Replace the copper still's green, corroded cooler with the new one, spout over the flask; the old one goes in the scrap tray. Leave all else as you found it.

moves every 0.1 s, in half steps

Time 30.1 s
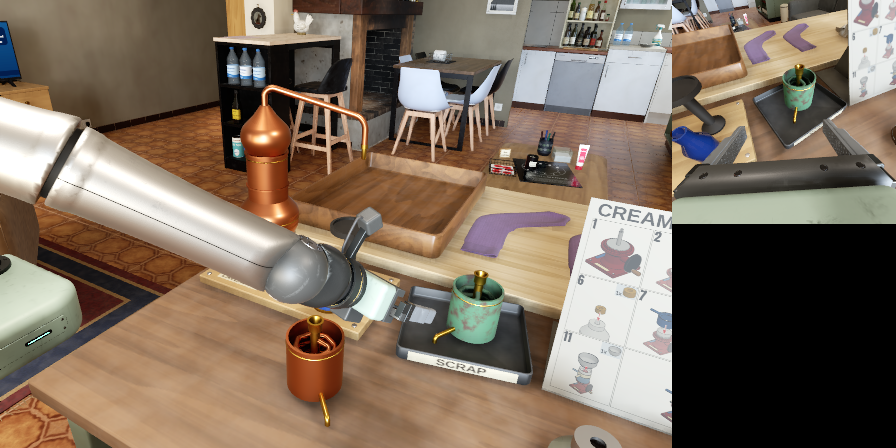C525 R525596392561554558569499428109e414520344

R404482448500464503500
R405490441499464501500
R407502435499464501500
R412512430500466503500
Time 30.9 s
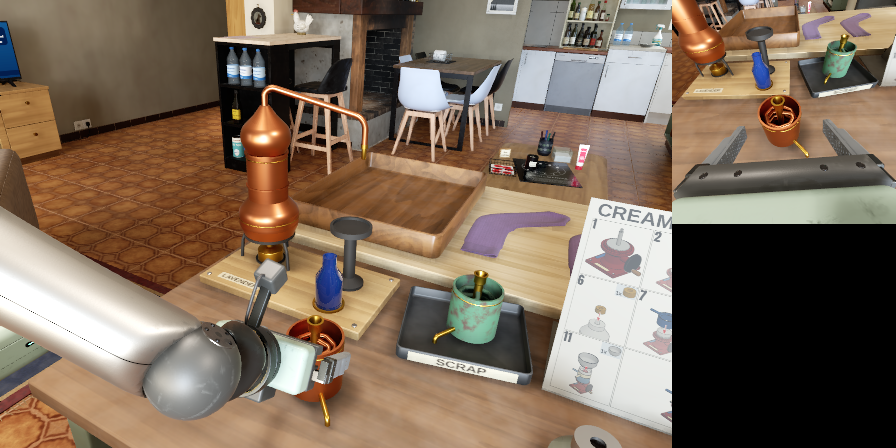C525 R492599366534555576592500460109e397517328

R481512477
R490508485500498500500
R494504492
hold
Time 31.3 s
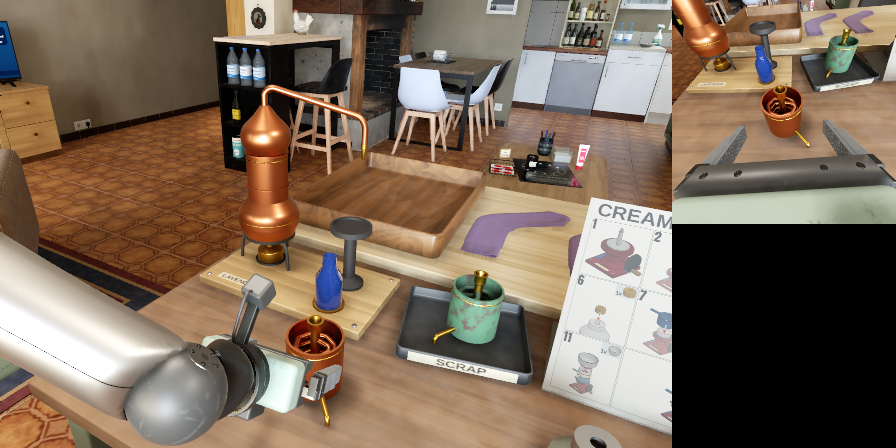C525 R490600363533555577592500461109e395518326

hold
hold
R506510514
R512522531
R520536552500502500500
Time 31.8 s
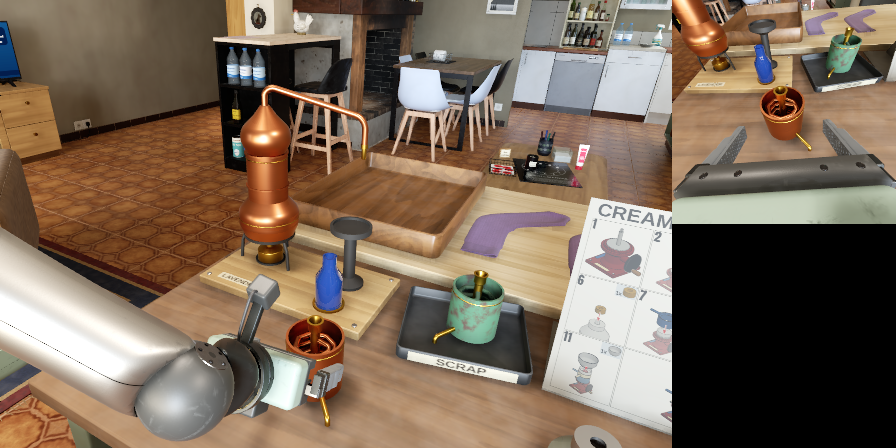C525 R491602367533555577592500461109e397519326

R525546564
R526550569e538534503
R524544562
R521534545
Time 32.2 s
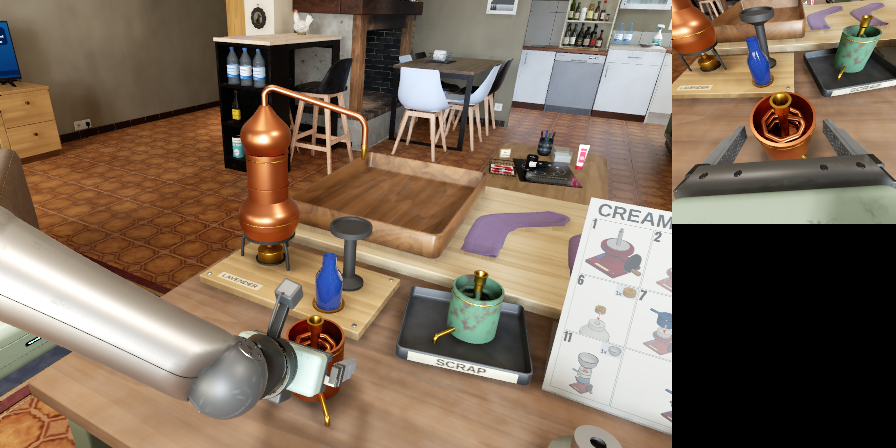C525 R496612381533555576592500460109e405526328

R515522534
R508512515
hold
hold
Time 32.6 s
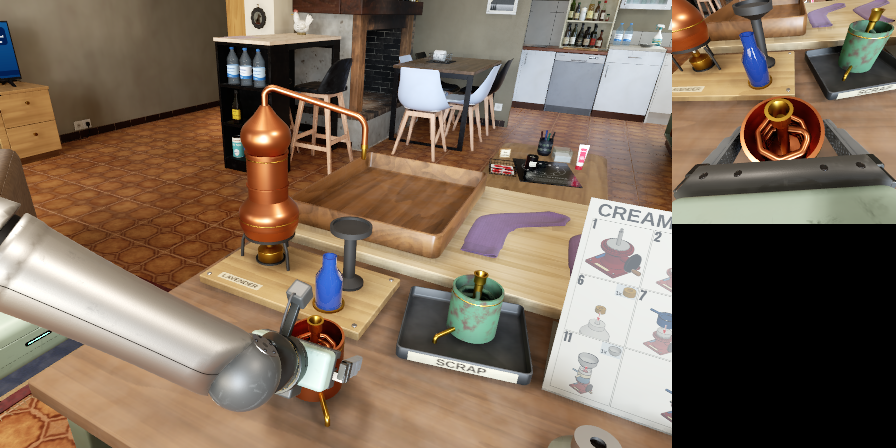C525 R499616385534555576592500460109e408528329

R500500500500500500460
R499500501500500500460
R500500500500500500460
R500500500500500500490
R500498500500500500490
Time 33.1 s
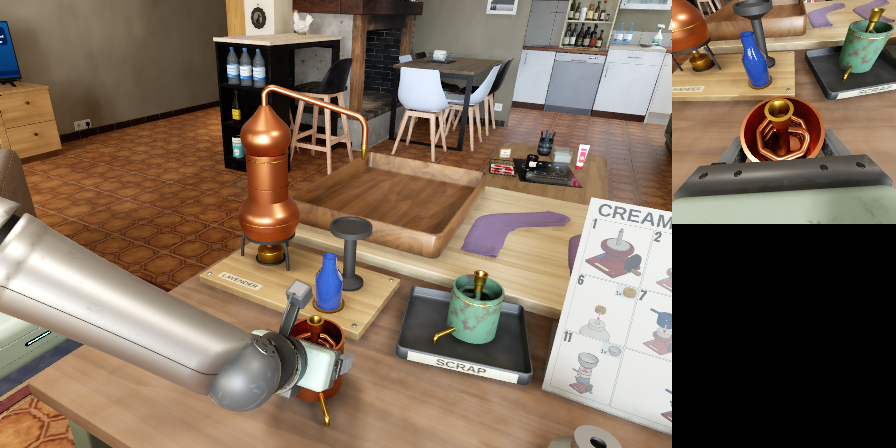C525 R499616385534555576592500460083e408528329

R500488500500500500490
R500474500
R500454500
R499440499
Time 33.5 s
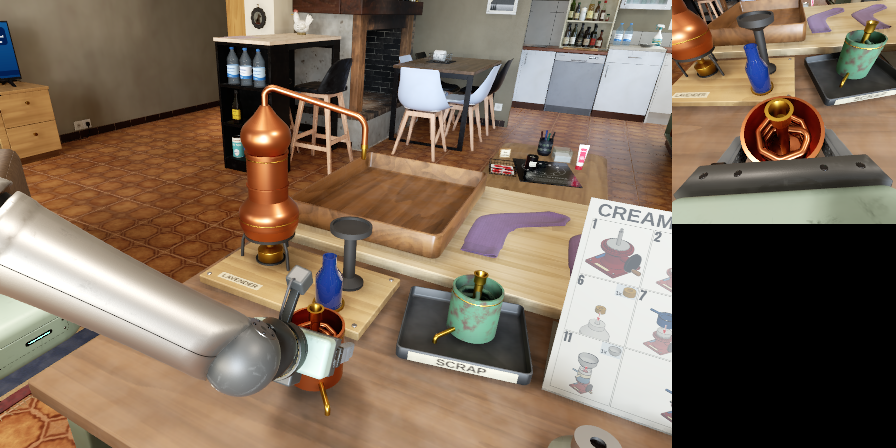C525 R499609385534555576592500460083e407524330

R499440499
R500450500
R500472500
R500490500
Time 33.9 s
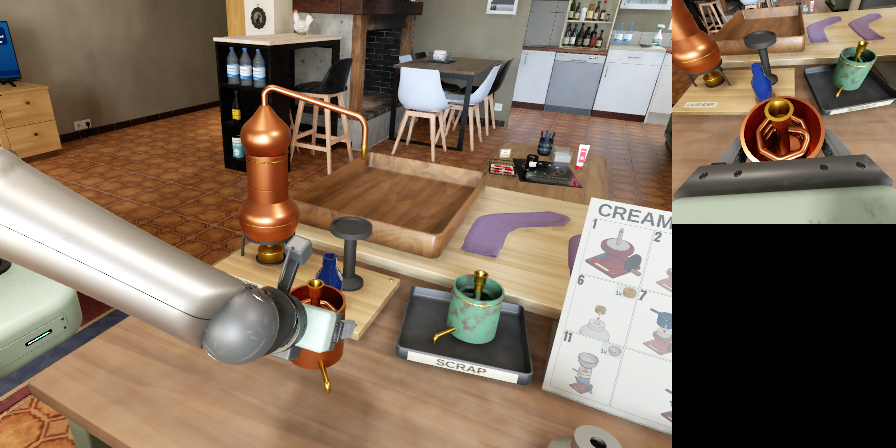C525 R498600385534555576592500460083e404518333

hold
hold
R503490514
R508480529500502500500
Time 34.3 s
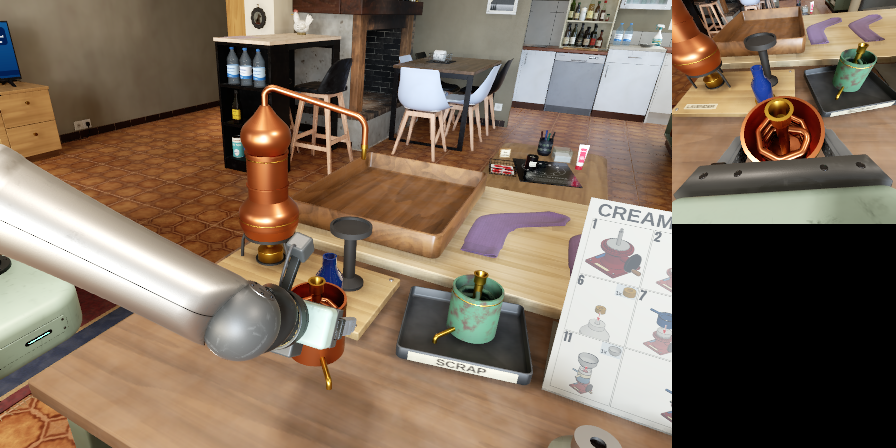C525 R499599387534555576592500460083e404518333

R513468551500510500500
R519458565500518500500
R522448576500524500500
R522442579500530500500
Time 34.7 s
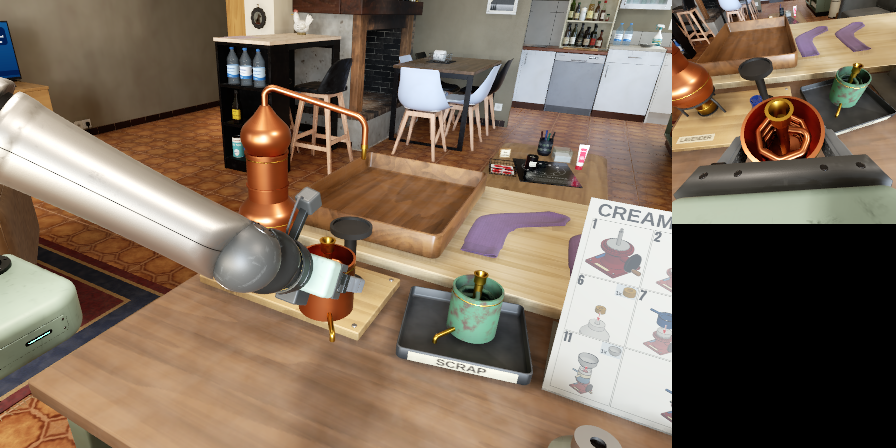C525 R503592400543555572586500449083e403511341

R521438580500534500500
R522438579500536500500
R521442580500536500500
R521446583500534500500
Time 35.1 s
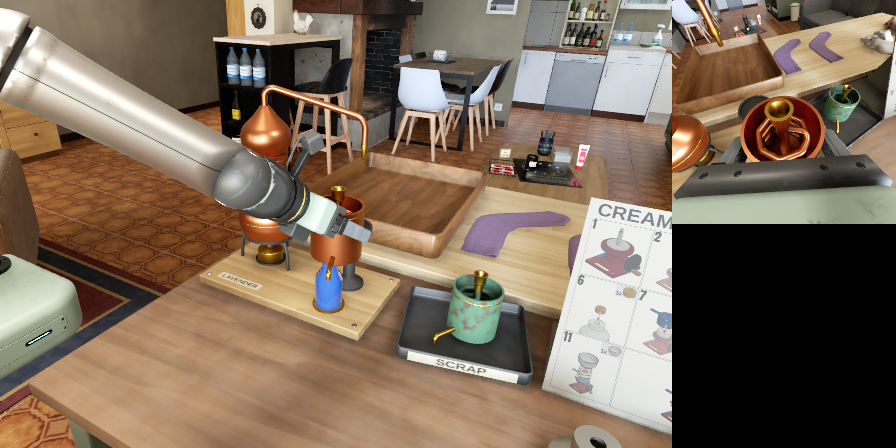C525 R508579417560555558569500428083e400501353

R524454586500532500500
R525462587500532500500
R525472584500530500500
R524482577500528497500
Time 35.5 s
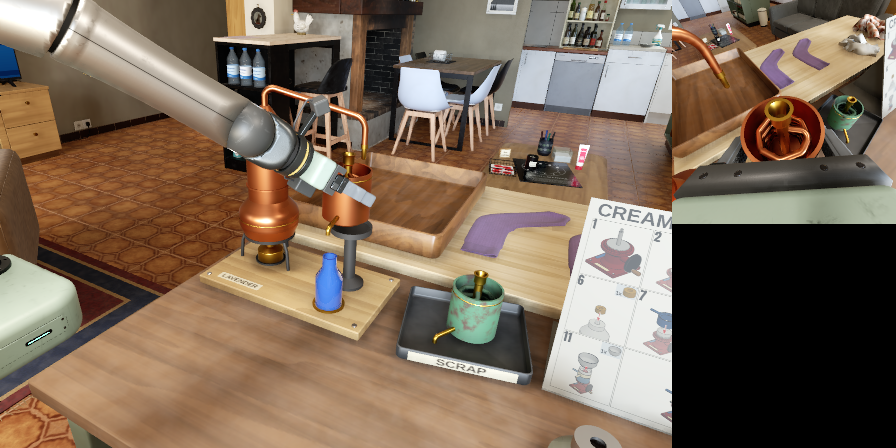C525 R513571436572556542551500414083e401495372

R520502557500522497500e521508556
R514520535500514500500e528518529
R508526518e528522499
R503526503e525522482
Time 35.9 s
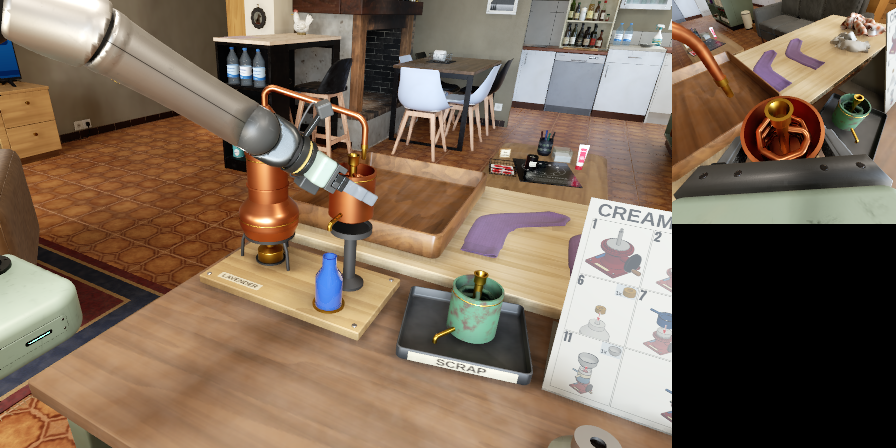C525 R516574446576555533540500408083e407499379

R500516500e514514485
Re504504496
hold
hold
hold
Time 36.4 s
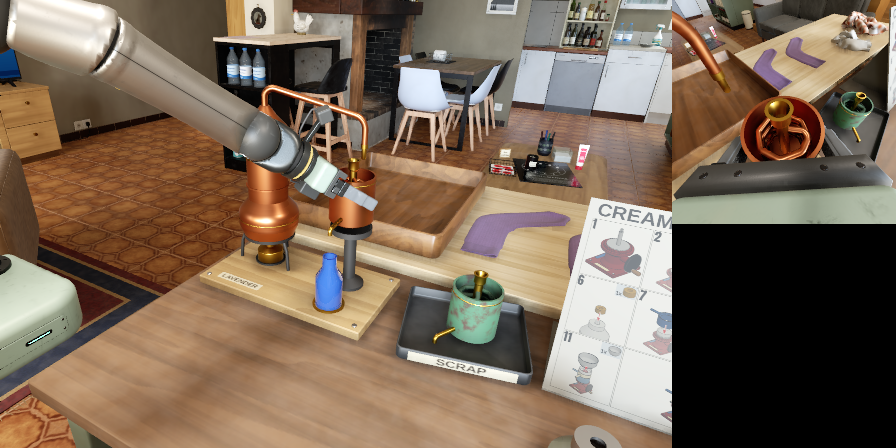C525 R516577446576555534541500409083e409500377

hold
R499498499
R499500499
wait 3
R500502497
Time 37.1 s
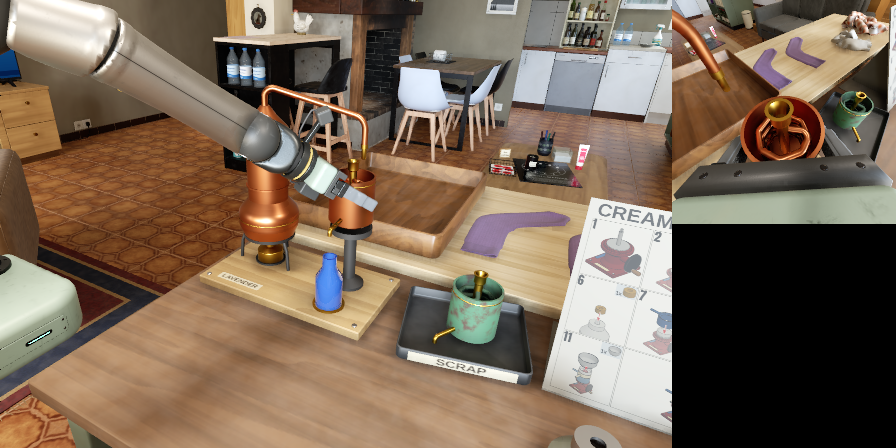C525 R516577445576555534541500409083e409501377

R500506497
R501508499
R500508500
R500506500
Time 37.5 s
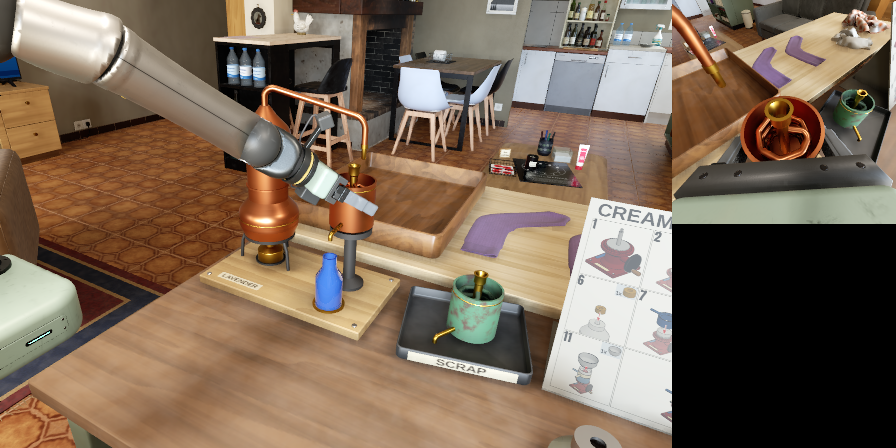C525 R516579445576555534541500409083e410502376

R499506499
hold
hold
hold
R499500501500500500527
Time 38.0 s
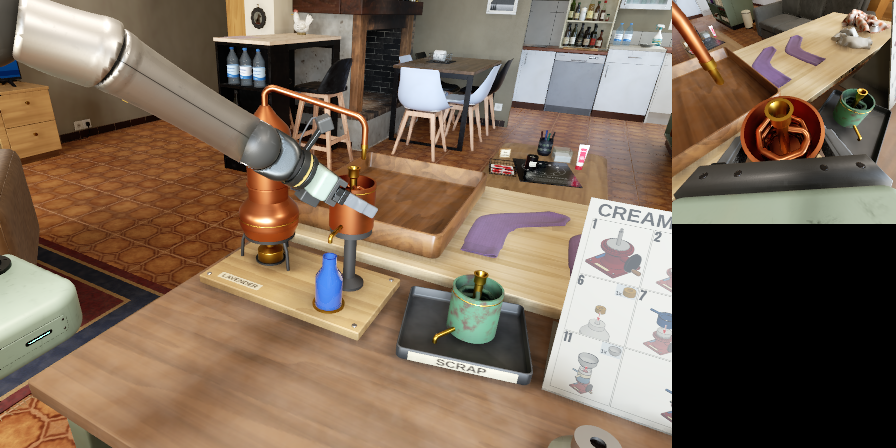C525 R516580445576555534541500409083e411503375

hold
hold
R500502500
R494498497
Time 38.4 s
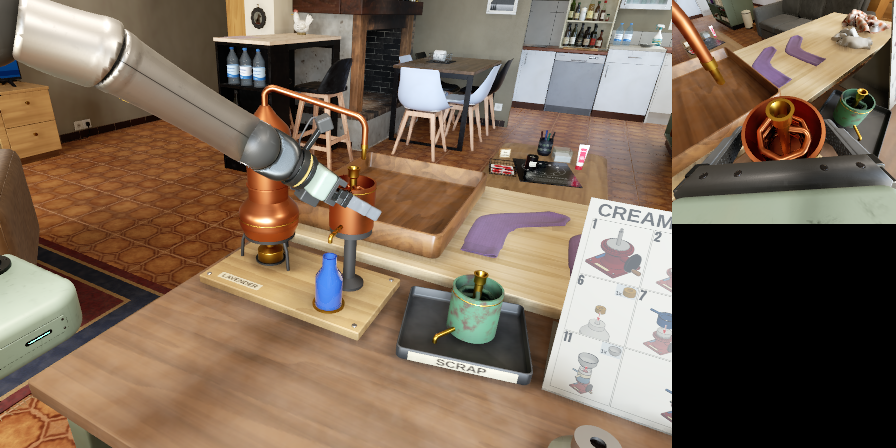C525 R516580445576555534541500409110e411503375

R483488492
R467476485
R454466479
R444458478500492500500
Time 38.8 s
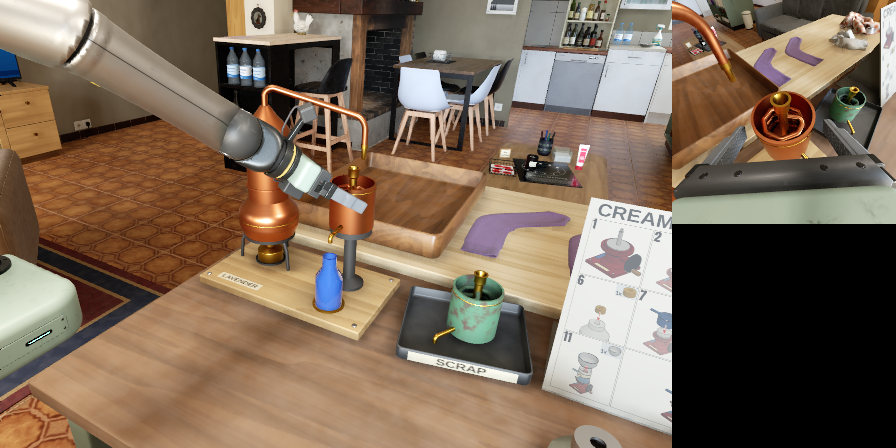C525 R509575442576555534541500409110e404497373

R440454479500478500500
R443456482499462501500
R444460486499450501500
R445464495500444503500
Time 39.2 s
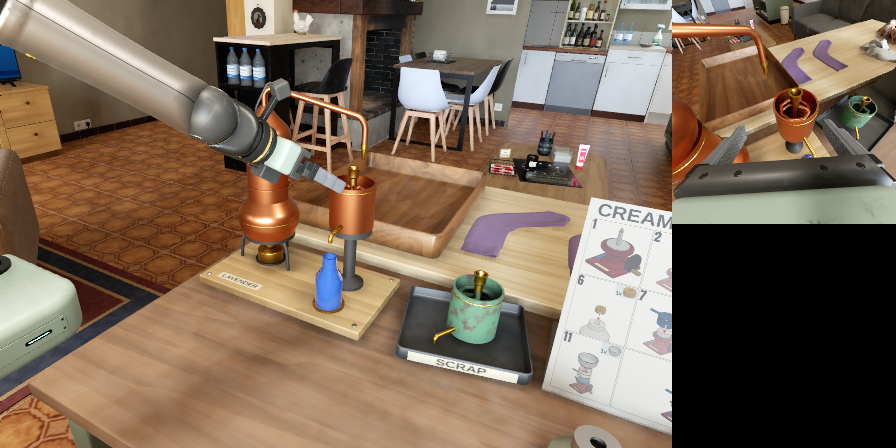C525 R495565438562556555566499425110e391491365

R448466500500444503500
R448466511500442500500
R445466520500442500500
R447464530500444500500e511512486
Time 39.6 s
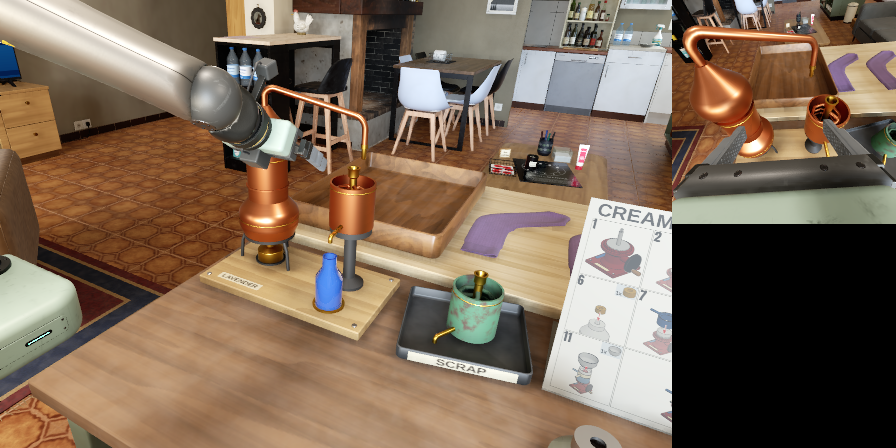C525 R483557441534556575591499459110e387490360

R445462541500444500500e520514491
R449464540500452503500e521510501
R457466539499464501500
R466472534500476500500
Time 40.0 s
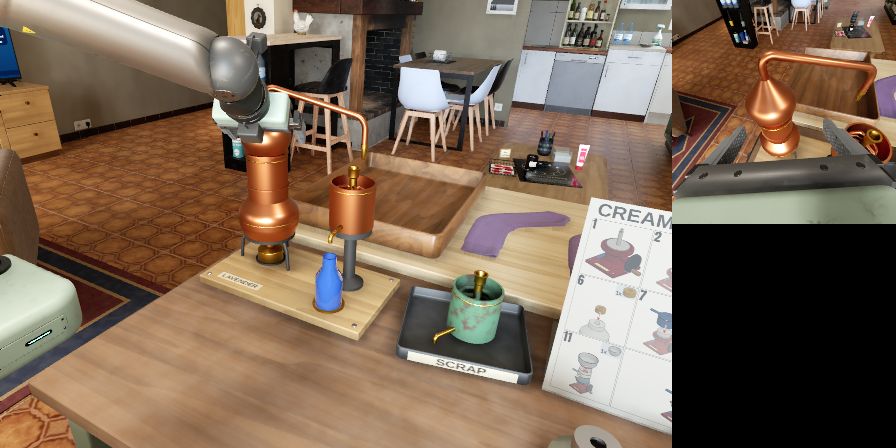C525 R473550450509557582599500490110e391492361

R475478526500486500500
R484486517500494500500
R492492512
R496494504
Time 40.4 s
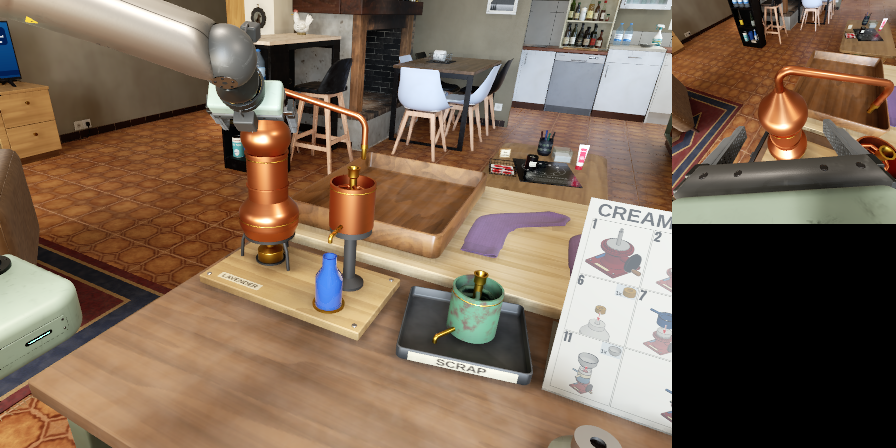C525 R470547453505557582600500494110e390491362

R497496503
hold
hold
hold
R500508511
